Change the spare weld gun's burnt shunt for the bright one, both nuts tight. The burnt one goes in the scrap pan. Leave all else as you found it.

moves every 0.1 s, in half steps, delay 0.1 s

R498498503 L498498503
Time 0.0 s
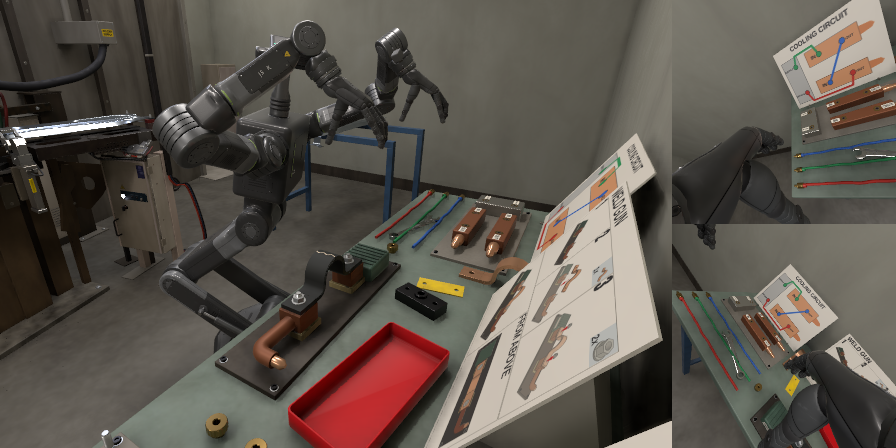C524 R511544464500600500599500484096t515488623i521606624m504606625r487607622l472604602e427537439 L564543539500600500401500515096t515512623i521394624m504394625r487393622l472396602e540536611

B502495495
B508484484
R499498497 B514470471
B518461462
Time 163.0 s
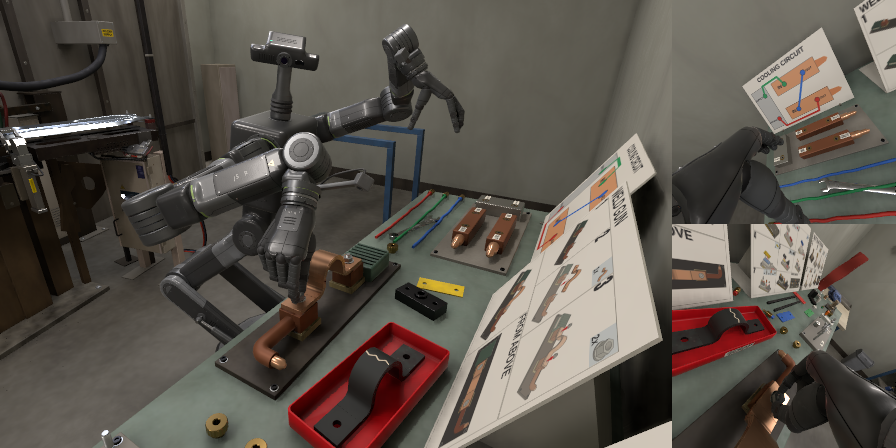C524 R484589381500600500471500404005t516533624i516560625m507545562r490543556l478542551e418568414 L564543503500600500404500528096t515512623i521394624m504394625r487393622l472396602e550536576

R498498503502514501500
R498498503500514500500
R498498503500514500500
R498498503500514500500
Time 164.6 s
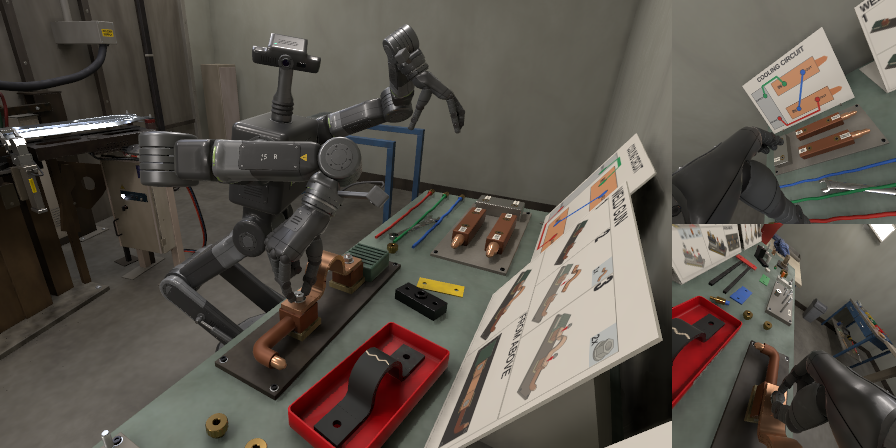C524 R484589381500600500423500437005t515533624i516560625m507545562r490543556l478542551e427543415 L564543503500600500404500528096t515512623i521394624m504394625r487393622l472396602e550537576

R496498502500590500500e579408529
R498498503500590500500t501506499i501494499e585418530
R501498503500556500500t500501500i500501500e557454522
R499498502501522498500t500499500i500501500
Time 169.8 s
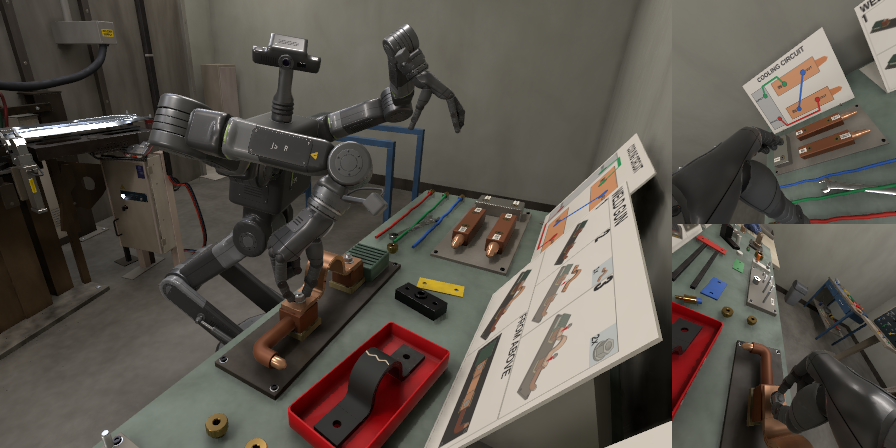C524 R484590381499600500408500461005t515532624i516559625m507545562r490543556l478542551e433530419 L564543503500600500404500528096t515512623i521394624m504394625r487393622l472396602e550537576

R501496503499542497500t499500500i500501500e549466519
R499498502501512498500t500499500i500501500
Rt501498500i500501500
R499496502500500500500t501497500i500502500
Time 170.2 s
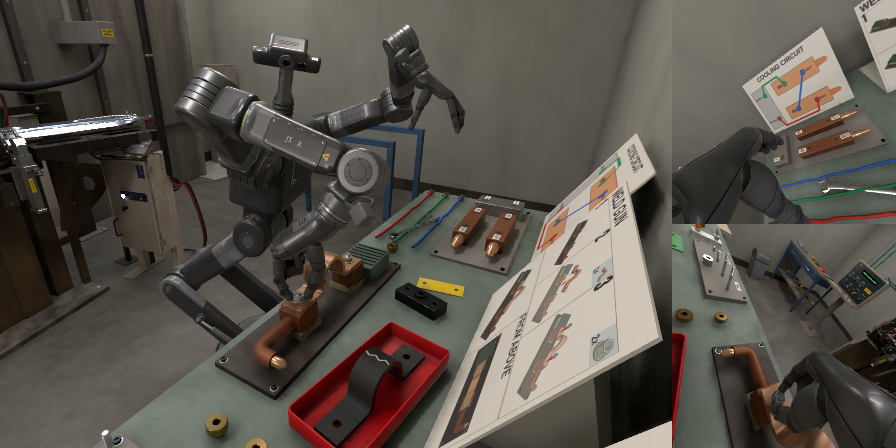C524 R484590381500600500401500489007t514530624i516561625m507545562r490543556l478542551e445521423 L564543503500600500404500528096t515512623i521394624m504394625r487393622l472396602e550537576

R501496503498494499500t501496500i500503500
R499496502498458499500t500498500e479484510
R498498503500414500500i500503500m500500502r500498502l500499501
R498496503500386500500r500497503
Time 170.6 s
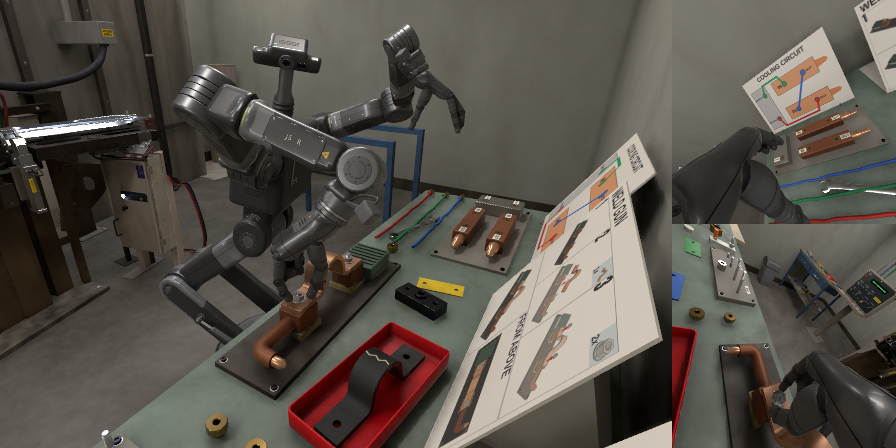C524 R484590381500600500404500473012t515527624i516564625m507545562r490542556l478542551e444520424 L564543502500600500404500528096t515512623i521394624m504394625r487393622l472396602e550537576

R498496503500378500500i499502500m500498507r500499506l501498505
R499496502500376500500m500498508r500500504l501499504
R499498502500378500500m500500503r500500503
R501498503500378500500m500500502r500500502l500499504
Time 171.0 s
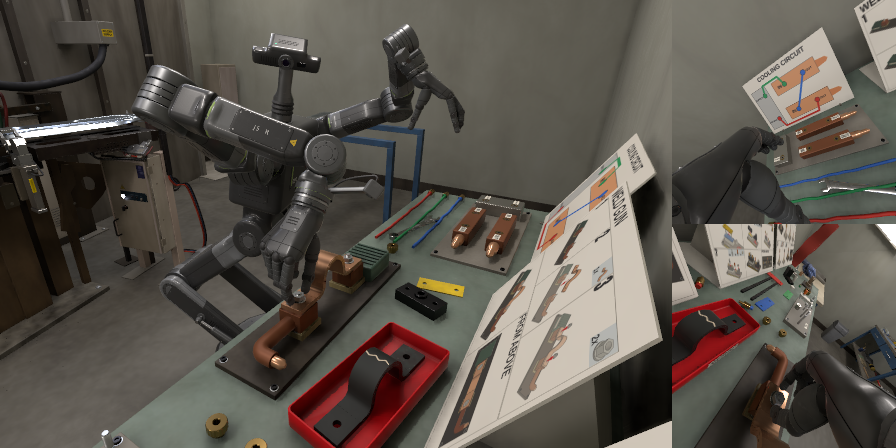C524 R484590381500600500454500411012t515527624i515566625m507543570r490541562l479540555e425520427 L564543503500600500404500528096t515512623i521394624m504394625r487393622l472396602e550537576

R500498504500378500500m500500502r500500502l500499504e396528534
R498496503498384499500m500499504r500500502
R498496503498394499500m500500502r500500502
R499496502498402499500m500500502r500500502
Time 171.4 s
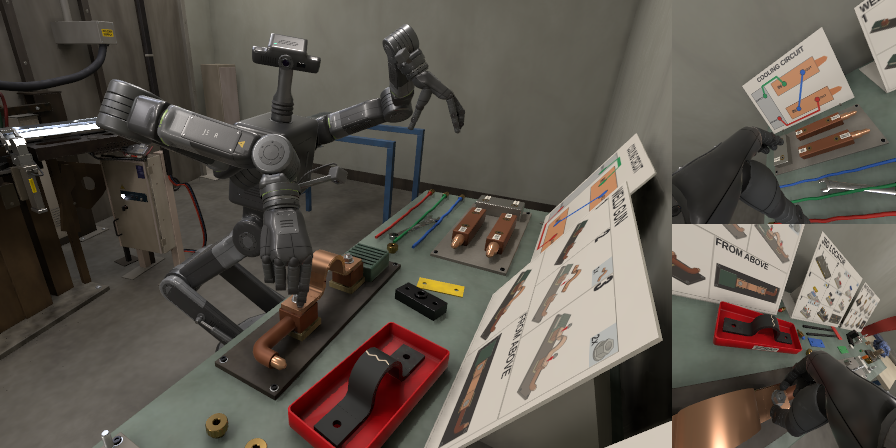C524 R484590381500600500532500405012t515527624i515566625m507543573r490540564l478539559e405526432 L564543503500600500404500528096t515512623i521394624m504394625r487393622l472396602e550537576

R497496501500406500500m499501502
R497496501500406500500e463594479
R499496502500406500500e481608467
R501498503500402500500
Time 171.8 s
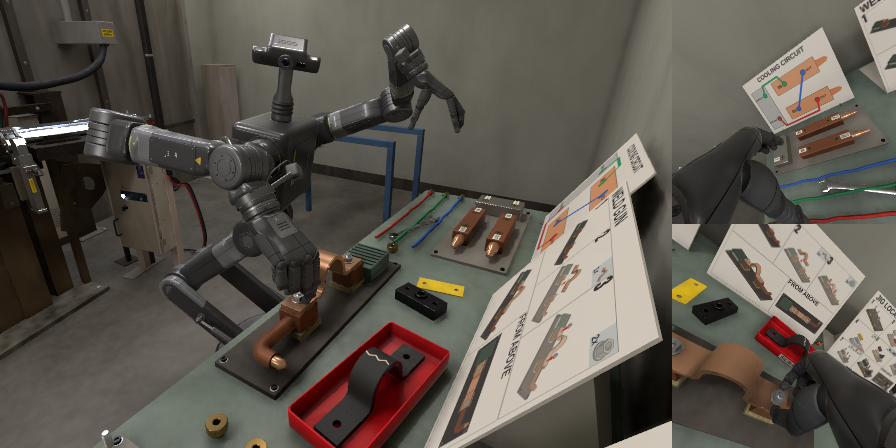C524 R484590381500600500581500442012t515527624i515566625m506543574r490540566l478539559e396537433 L564543503500600500404500528096t515512623i521394624m504394625r487393622l472396602e550537576

R499498502500398500500t500504500i500496500
R501496503500388500500t500505500i500495500
R501496503498392499500i500494500
R501496503498432499500t500504500i500499500
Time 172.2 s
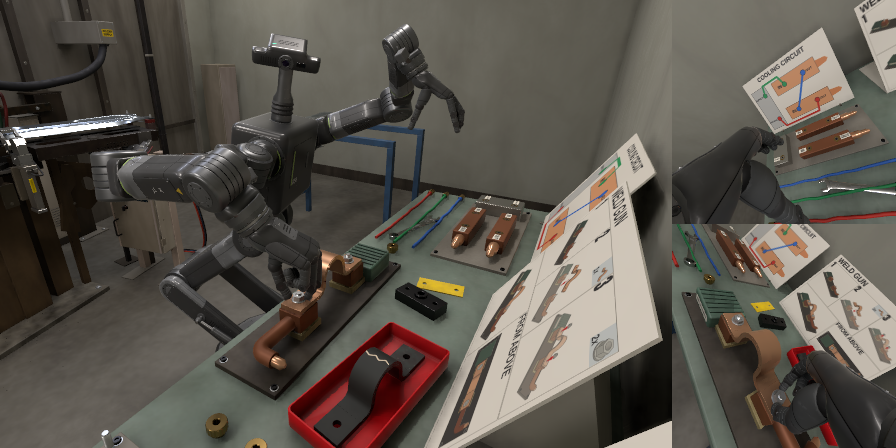C524 R484590381500600501599500516006t515531624i515562626m506544575r490540566l478539559e402555422 L564543503500600500404500528096t515512623i521394624m504394625r487393622l472396602e550537576

R499498502498472499500t500504500
Rt500502499i501496499
Rt500506498i501491498m500500498r500500499l501501499
Rt501510497i502487496m500500497r500500497l501500497
